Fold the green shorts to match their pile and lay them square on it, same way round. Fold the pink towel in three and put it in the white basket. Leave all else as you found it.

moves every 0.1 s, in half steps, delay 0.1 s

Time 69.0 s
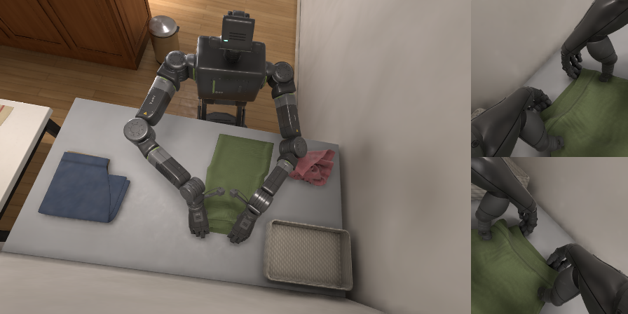C568 R497756271508600502516501401051t515515624i521580626m504584625r488577622l472579609e432707350 L530755267493600504544499590069t515495624i521411625m504412626r487411622l473409609e590722349

R496498496m500499500r500499500l500499500 L502498496499496501500
R499498496t500495500i500503500r500506500l500506500 L500498494
R499498499t499489500i500508500m500505500r500512500l500512500
Rt499487500i500508500l500510500
Rt500492500
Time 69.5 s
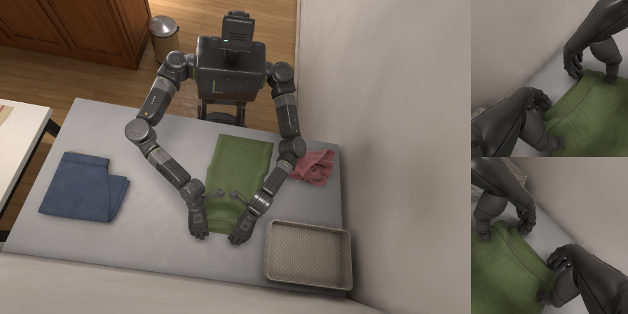C568 R496756270508600502515501401066t515506625i521587626m504587625r487587622l472590609e433707350 L530755266492600504542500591069t515495624i521411625m504412626r487411622l473409609e589721349

Rt500499500
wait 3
L503498503
hold
hold
L500498503
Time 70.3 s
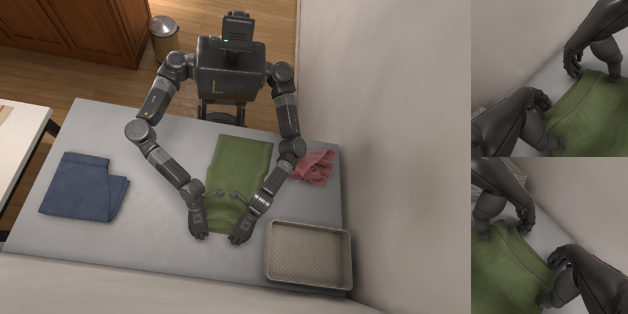C568 R496756270508600502515501401069t515504625i521588626m504588625r487588622l472590609e432707350 L530755266492600504542500591069t515495624i521411625m504412626r487411622l473409609e590721349

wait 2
R501500501 L500502503501500499500
R503502503503500500500 L497506503504502496500
R504506504506500500500 L496506504504502496500
R504506504t500501500 L496506504504502496500
hold
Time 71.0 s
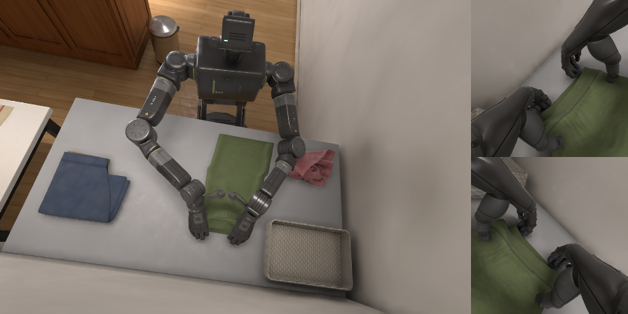C568 R497757271508600505515503401068t515505625i521588626m504588625r487588622l472590609e433707350 L530757266494600506543497590069t515495624i521411625m504412625r487411622l473409609e588721348

hold
hold
R501502504t501502500i500498500m500497501r500497500l500497500 L500504506t500497500i500503500m500503500r500502500l500503501
R501502507503500500500t501504500i500496500m500495500r500495500l500495500 L501504507503500500500t500495500i500505500m500505500r500505500l500506501
R501502510l500495500 L501504510t500495500i500505500e504496499
R501502510t500504500i500496500m500495500r500495500l500495500 L504504510t500495500i500505500m500505500r500505500l500503500
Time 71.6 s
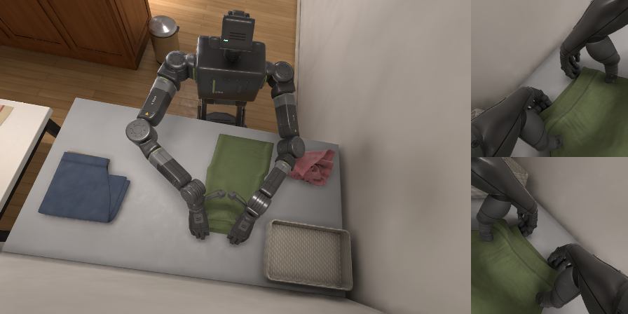C568 R497757271508600505515504401062t515508625i521585626m504585625r488584622l472585609e434707350 L529757267495600507544496590062t515492624i521416625m504414625r487415622l473415610e588720348

R501502510t500504500i500496500m500495501r500495500l500494500 L504504510t500495500i500505500m500505500r500505500l500503499
R501502510503500500500t500504500i500496500r500495500l500495500 L504504510503498500500t501495500i500505500r500505500
R502502511t500504500i500495500m500495500r500495500l500495500 L502504511t501496500i500505500m500505500r500505500l500503500
R502502511t500504500i500495500m500495500r500495500l500494500 L501504510503500500500t501496500i500505500r500505500l500505500
R501504510t501504500i500495500m500495500r500495500l500495500 L501504510t500496500i500505500m500504501r500505500l500505500
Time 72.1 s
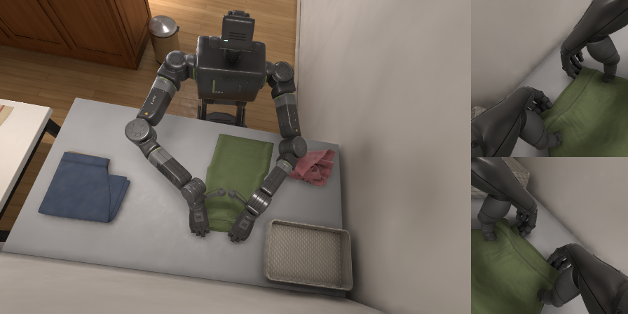C568 R497757273508600506515505401052t514513624i521579626m504580625r488577622l472577609e433707350 L530757268495600508543495590051t515487624i521422625m504419625r487422622l473419609e589720348

R501502510t501504500i500494500m500495500r500495500l500495500 L504502510504500499500t500496500i500505500m500504501r500506500l500504500
R501502510503500500500t501505500i500494500m500495500r500494500l500495500 L504504510t501496500i500505500m500504501r500506500l500505500
R501502510t500505500i500494500m500495500r500494500l500495500 L504504510t501495500i500505500m500505500r500506500l500505500
R501502510t500505500i500494500m500495500r500494500l500495500 L502504511i500505500m500505500r500506500l500505500
R501502510t500505500i500493500m500495500r500494500l500495500 L504504510t500495500i500505500m500505500r500506500l500505500
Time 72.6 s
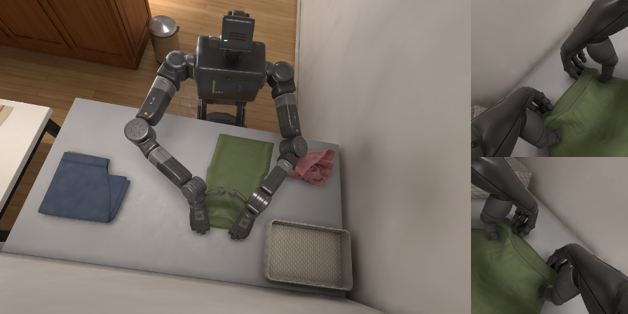C568 R498757275508599507515506401039t515518625i521572626m504573625r488569622l472569609e432707350 L530757270495599509543494590040t515482624i521428626m504425625r487431622l473428609e590721349

R501502510503500500500t500506500i500493500m500495500r500494500l500495500 L504504510t500495500i500506500m500505500r500506500l500505500
R500502508t500506500i500493499m500495500r500494500l500495500 L504504510t500495500i500506500m500505500r500506500l500505500
R498502510t500506500i500492499m500495500r500494500l500495500 L504504510503500500500t500495500i500507500m500505500r500506499l500505500
R498502510t501507499i500493499m500495500r500494500l501495500 L505504509t500494500i500508499m500505500r500507499l500505500
R500502508t501507500i500494500m500495500r500494499l501495500 L504504510t500494500i500508499m500505500r500506500l500505500
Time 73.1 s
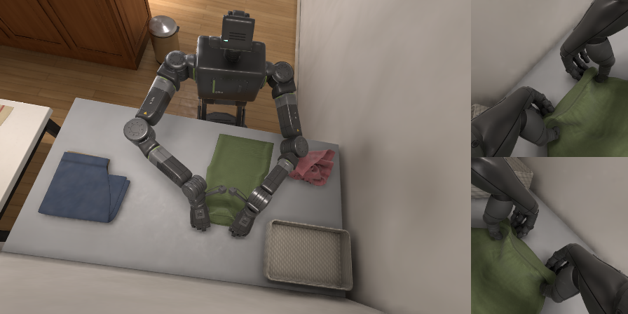C568 R498757276508599508515507401024t514525625i521563626m504565625r487560622l472561609e432707350 L530757272495599510543493590029t515477625i521434626m504433625r487440622l473436609e591721349

R501502510501500499500t500506500i500494500m500495500r500493499l500495500 L504504510501500499500t500494500i500508499m500505500r500505500l500505500
R501502510t500506500i500494500m500495500r500494499l500495500 L502504509t500493500m500505500r500506500l500505500
R501502510t500508499i500493499m500495500r500495500l500495500 L502504509501500499500t500493500i500506500m500505500r500506500l500505500
R500502508501500501500t500508499i500492499m500495500r500495500l500495500 L502504509t500493500i500506500m500506500r500506500l500505500
R500502508t500503500i499492499m500494500r500495500l500495500 L504504510t501491499i500507499m500506499r501506499l500505500
